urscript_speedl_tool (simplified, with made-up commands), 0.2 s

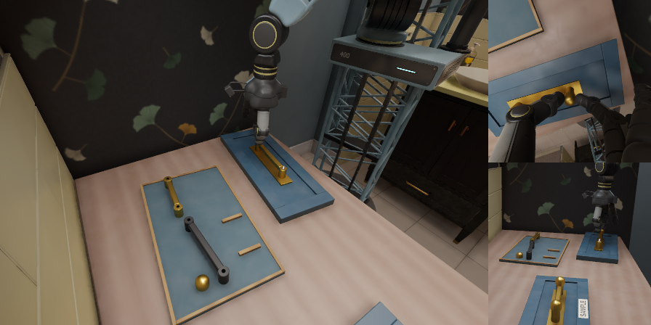R 62 383 633, -1 100 0, -8 0 100, 17, tips 0 -21 175, 30 116 164, 0 20 177, -30 117 163. Base. Camera 461, 3 61 79, 100 -5 0

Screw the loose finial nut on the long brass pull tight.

speedl(in_tool([0.000, 0.000, 0.000, 0.00, 0.00, 0.02]), a=5)
rq_move(251)
set_thumb([0.000, 0.000, 0.000])
set_index([0.000, 0.000, 0.000])
set_middle([0.000, 0.000, 0.000])
set_ring([0.000, 0.000, 0.000])
set_base([0.000, 0.000, 0.00])
